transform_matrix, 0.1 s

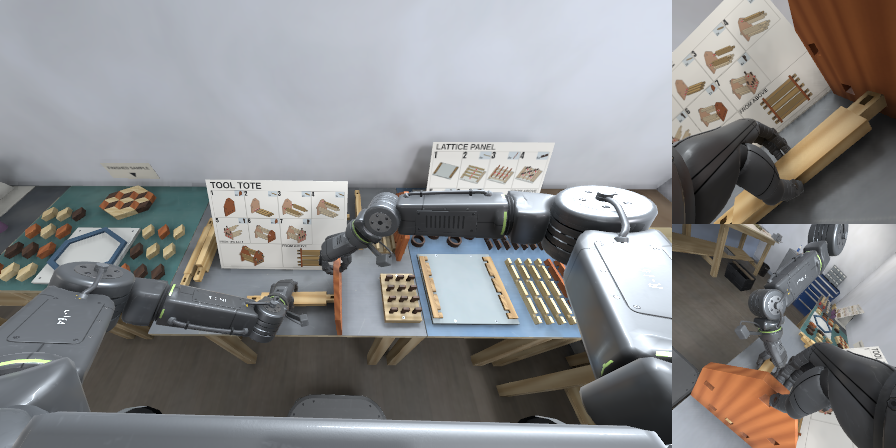R 418 8 210, -3 -2 -100, -7 100 -2, 9, tips 13 28 104, 19 50 105, 5 49 105, -8 33 49, -17 32 46. L 415 138 33, 12 -6 -99, -99 -2 -12, 32, tips 13 -16 104, 20 -61 105, 5 -61 105, -8 -33 49, -17 -32 45. Base. Camera 130 2 740, 63 1 -78, 2 -100 0
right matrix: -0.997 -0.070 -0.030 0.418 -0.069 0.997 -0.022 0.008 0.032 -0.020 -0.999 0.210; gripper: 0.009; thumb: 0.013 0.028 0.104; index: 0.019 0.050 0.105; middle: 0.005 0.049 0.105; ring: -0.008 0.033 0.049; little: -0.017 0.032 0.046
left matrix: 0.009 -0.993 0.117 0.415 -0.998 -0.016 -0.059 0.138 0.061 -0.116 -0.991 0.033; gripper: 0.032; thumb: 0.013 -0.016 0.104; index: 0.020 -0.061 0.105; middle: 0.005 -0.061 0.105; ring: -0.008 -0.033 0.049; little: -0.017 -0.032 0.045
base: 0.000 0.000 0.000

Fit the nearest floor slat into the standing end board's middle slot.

right matrix: -0.997 -0.070 -0.031 0.418 -0.069 0.997 -0.022 0.007 0.032 -0.020 -0.999 0.208; gripper: 0.000; thumb: 0.014 0.049 0.096; index: 0.018 0.041 0.101; middle: 0.004 0.038 0.100
left matrix: 0.008 -0.993 0.116 0.416 -0.998 -0.015 -0.060 0.121 0.061 -0.116 -0.991 0.034; gripper: 0.018; thumb: 0.016 -0.048 0.093; index: 0.018 -0.045 0.101; middle: 0.005 -0.044 0.099; ring: -0.008 -0.034 0.049
